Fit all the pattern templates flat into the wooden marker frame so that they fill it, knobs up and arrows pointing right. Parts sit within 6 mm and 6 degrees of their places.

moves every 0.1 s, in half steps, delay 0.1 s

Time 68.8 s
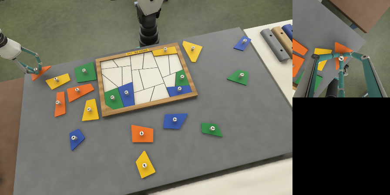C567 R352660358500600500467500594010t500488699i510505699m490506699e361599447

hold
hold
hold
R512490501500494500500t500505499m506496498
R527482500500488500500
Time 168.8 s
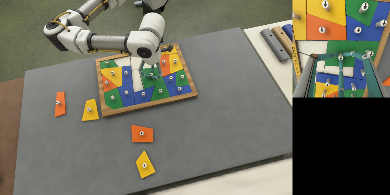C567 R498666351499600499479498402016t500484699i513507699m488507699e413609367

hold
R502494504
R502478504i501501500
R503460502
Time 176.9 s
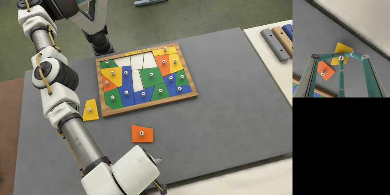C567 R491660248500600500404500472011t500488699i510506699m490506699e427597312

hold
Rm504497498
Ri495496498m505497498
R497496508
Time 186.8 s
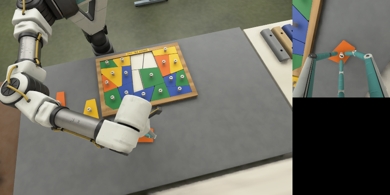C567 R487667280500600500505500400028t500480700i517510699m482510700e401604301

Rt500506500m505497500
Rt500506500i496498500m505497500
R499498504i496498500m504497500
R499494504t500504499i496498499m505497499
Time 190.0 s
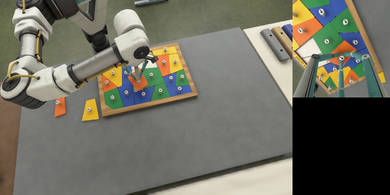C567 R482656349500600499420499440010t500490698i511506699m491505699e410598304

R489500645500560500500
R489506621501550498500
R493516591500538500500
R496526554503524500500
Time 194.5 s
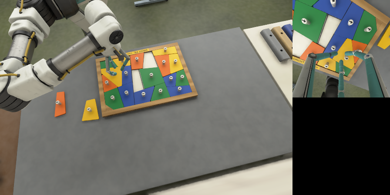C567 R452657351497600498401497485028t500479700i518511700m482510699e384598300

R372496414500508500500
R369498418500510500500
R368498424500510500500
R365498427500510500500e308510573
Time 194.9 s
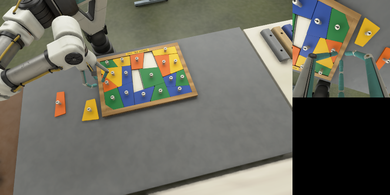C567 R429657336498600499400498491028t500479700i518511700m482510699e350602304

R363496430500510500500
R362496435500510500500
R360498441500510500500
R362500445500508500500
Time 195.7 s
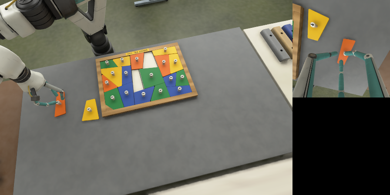C567 R386660317500600500400500500029t500479700i518511700m482510699e303605339

R490510497
R497504500
hold
hold
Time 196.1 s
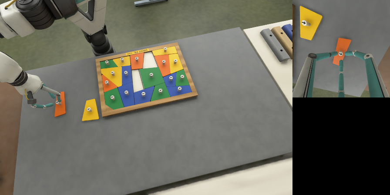C567 R385661317499600500400499501029t500479700i518511700m482510699e301605341

hold
R503514502
R506530502498500499500
R506540502
R505536504t500503500i498498500m502499500
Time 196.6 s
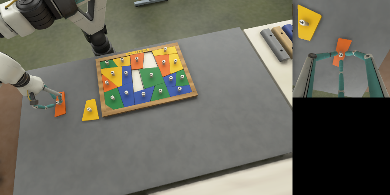C567 R385666317500600500400500501029t500479700i518511700m482510699e301605341

R502524504t500505500i496497500m504498500
Rt500505500i496497500
R500504503t500505500i496498500m504498500
R502498501t500505500i496498500m504498500
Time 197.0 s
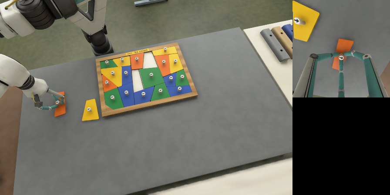C567 R385669317500600499400500501018t500485700i513508699m486508699e301605342

R502494501t500504500i496498500m504498500
R500486503t500503499i496498499m503498499
R500474503t500506498i493496498m506496498
R500462503t500504498i495497498m505497498
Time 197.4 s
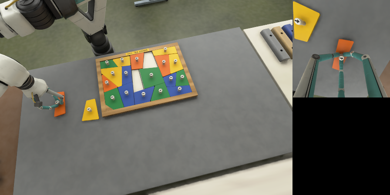C567 R385668317500600499400500501011t500489699i511506700m489506699e301605341

R500454503t500505499i494496498
R500454503m505497498
R500466503
R502478504
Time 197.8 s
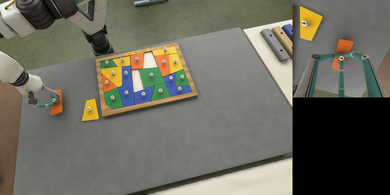C567 R385661317500600499400500501010t500489700i510506700m490506699e302605341

R500488503
hold
hold
hold
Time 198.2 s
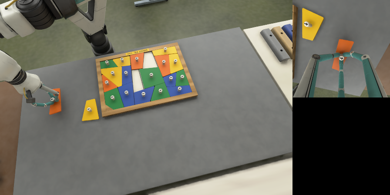C567 R385659317500600499400500501010t500489700i510506700m490506699e302605340

R513490507
R526484512
R561478522
R591478531
R623482542e603494392
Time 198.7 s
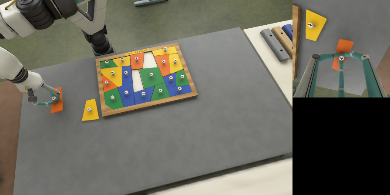C567 R391657318500600499400500501010t500489700i510506700m490506699e309605332

R639490547503502500500e625490388
R648494551
R651496550
R653496552m505498499
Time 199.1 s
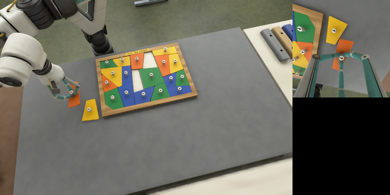C567 R414656326500600500400500502010t500489700i510506700m490506699e333603312

R650496552e668488432
R650496552e666486448
R650496552e665484464
R650498552
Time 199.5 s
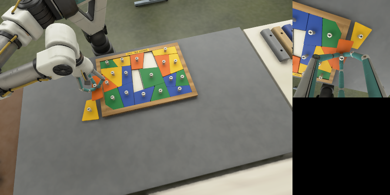C567 R440656334499600501400499502010t500489700i510506700m490506699e364600301

R648498551
R646498551
R638500548t500503499i495496498
R617506540i496496498m504498499
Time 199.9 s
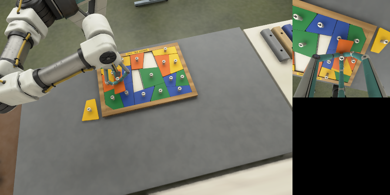C567 R466656342499600501400499502010t500489700i510506700m490506699e393598300

R588514532
R552524520
R525530510i495497498
R506528505
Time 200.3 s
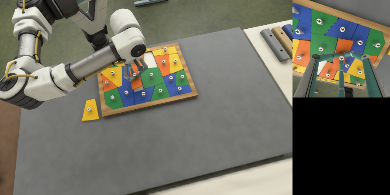C567 R480659347500600501400500502011t500489700i511506700m490506700e405600303

R500518503
R500508503
hold
hold
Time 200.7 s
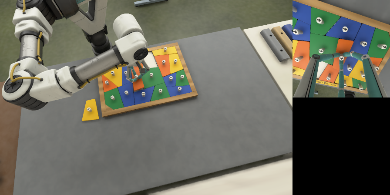C567 R481662347500600501400500502011t500489700i511506700m490506700e405601302

hold
R499504502502504501500
R499508502502508504500
R499510502
R500508503
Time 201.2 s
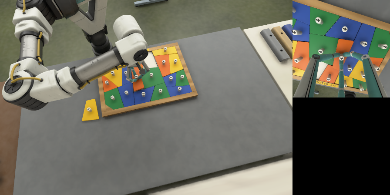C567 R480663347499600502400499504011t500489700i511506700m490506700e405602303

R499508504
R499510504
R500510503
R500510503
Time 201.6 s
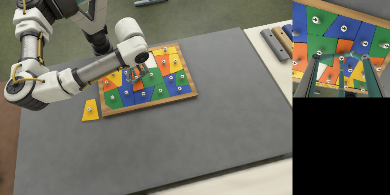C567 R480665347499600502400499505011t500489700i511506700m490506700e405603302

R500506503
R500504503t500502500i496498499m503498499
Rt500501500i499499500m501499500
R500500503t500499500i501500500m499500500
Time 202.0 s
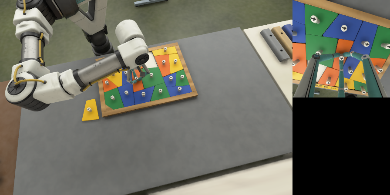C567 R480667347499600502400499505011t500489700i511507700m490506700e405604302

Ri501501500m499501500
Rt500498500i502501500m498501500
Rt500497500i502501500m498502500
Rt500494500i505503500m495503500
Rt500492500i507504500m494503500
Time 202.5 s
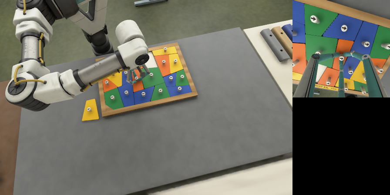C567 R480667347499600502400499505017t500486700i513508700m487508700e405604302

hold
Rt500497500i503501500
R500494503
R500480503
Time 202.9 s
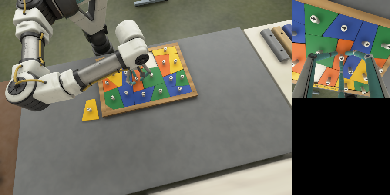C567 R480667347499600502400499505030t500479700i519511700m482511700e405604302

R499462502i499500500e496476499
R494448498
R483448490
R457462474
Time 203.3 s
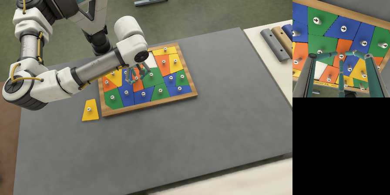C567 R480661346499600502400499505029t500479700i518511700m482511700e404599302

R431480455
R404492438500498500500
R391498426
R383498423
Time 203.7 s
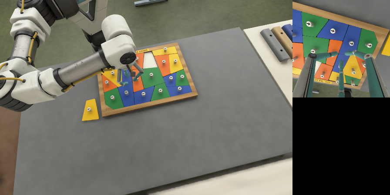C567 R468657338499600502400499505029t500479700i518511700m482511700e386600300

R382498421497500500500
R382498421e346510514
R383498420497498500500e351506525
R383500420
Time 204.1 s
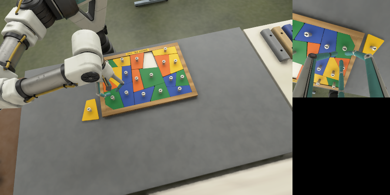C567 R448658324500600501400500504029t500479700i518511700m482511700e361602301

R388502423
R401510436497500500500
R423518449
R452520470
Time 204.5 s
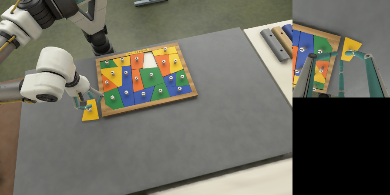C567 R429659311500600500400500504029t500479700i518511700m482511700e340604308

R476516485
R492508497
hold
hold
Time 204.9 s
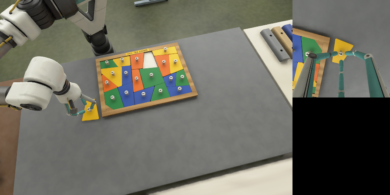C567 R424662308500600500400500504029t500479700i518511700m482511700e337605310

hold
R503514502
R507530500
R506540502
R504534501t500503500i497498500m503498500
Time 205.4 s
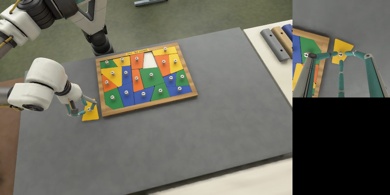C567 R425665308500600500400500504029t500479700i518511700m482511700e338606310

R502522504t500506500i495497500m505497500
R500510503m505497500
R500504503501500498500t500506500i495497500m505497500
R500498503t500501500i499499500m501499500
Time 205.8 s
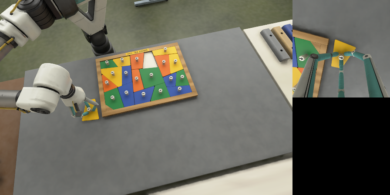C567 R425669308500600500400500504018t500485700i514508700m487508700e337607310

R500494503t500505499i494496498m507496498
R500486503t500507498i491495497m509495497
R500474503
R500460503t500506498
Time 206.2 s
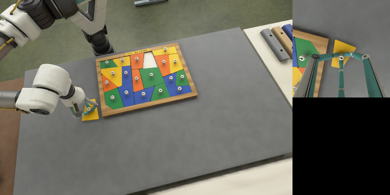C567 R425668308500600500400500504010t500488699i510506699m491505699e337607310

R500454503m507496497
R500456503e503484500
R500466503e502484501
R502478501
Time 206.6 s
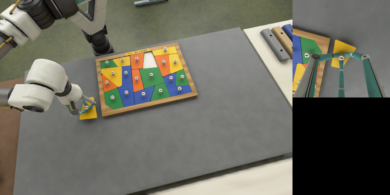C567 R425661308501600500400500504010t500489699i510506699m491505699e338604309

R502488504
hold
hold
R500496503
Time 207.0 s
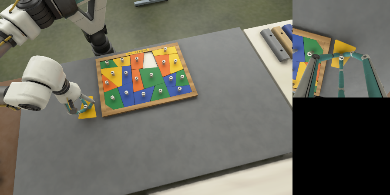C567 R425660308500600500400500504010t500489699i510506699m491505699e338604309

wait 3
R507490510
R519484521
R546478546
R568478569
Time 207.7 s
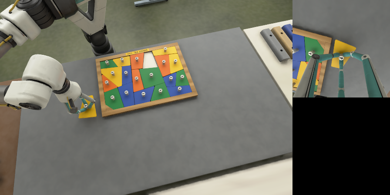C567 R427658309500600500400500504010t500489699i510506699m491505699e341603308

R592484591499498502500
R604490605e621486462
R611496613e639482468
R611496615
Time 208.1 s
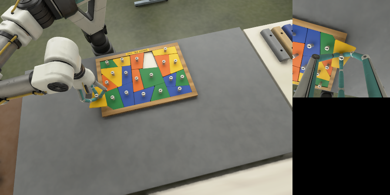C567 R442656324500600500400500503010t500489699i510506699m491505699e362600301

R611498615
R610498614
R611498613i493495497m507497497
R611498613
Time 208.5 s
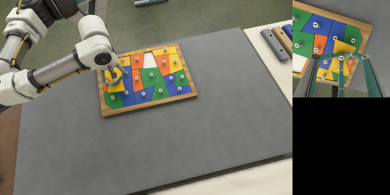C567 R461656343499600500400499503010t500489699i510506699m491505699e390598300

R613498614
R610498614e647488542
R609500611e640486552
R603500607e627488557
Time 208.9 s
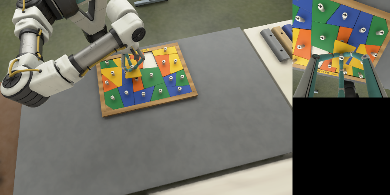C567 R480656362499600500400499503010t500489699i510506699m491506699e417596307

R586508589e601498551
R564516569e572506540
R538526540
R519530519
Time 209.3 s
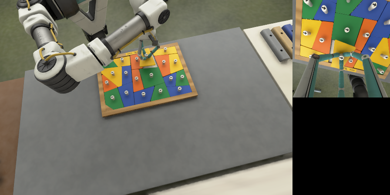C567 R494658376499600500400499503010t500489699i510506699m491506699e433595315

R505526506
R499518504
R499510502
hold
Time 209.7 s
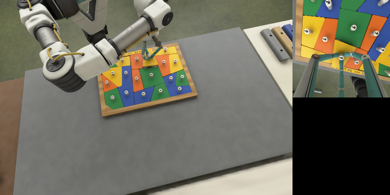C567 R496663377500600500400500503010t500489699i510506699m491506699e433597315

R500500503
hold
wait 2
R500500503498504499500i492495496m506496498
R502504504494506498500
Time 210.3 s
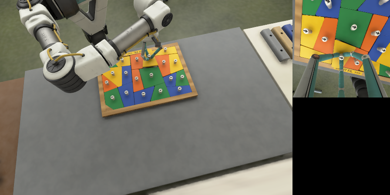C567 R496663377500600500400500503010t500489699i510506699m491506699e433598315

R502506504494506498500
R502506504
R502506501
R500508500
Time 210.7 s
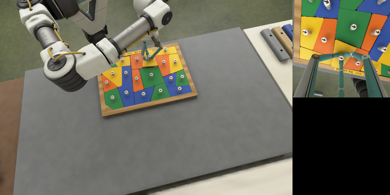C567 R496664377501600497400501506010t500489699i510506698m491505699e434597316

R500510503
R500510503
R500508503
Rt500504498i494496498m505498498
